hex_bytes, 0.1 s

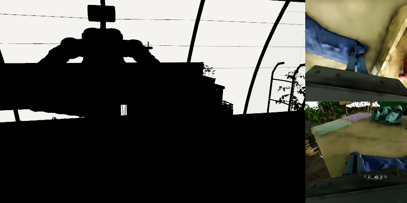R -209 465 1271, 85 38 -37, -36 -9 -93, 7. L -301 466 1008, -2 100 9, 22 9 -97, 8. Base. Camera 1282, 0 23 97, 100 -1 0

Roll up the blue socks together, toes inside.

7FB8098038057FE7EEEEE8007F67FB80B800800EE7800800800
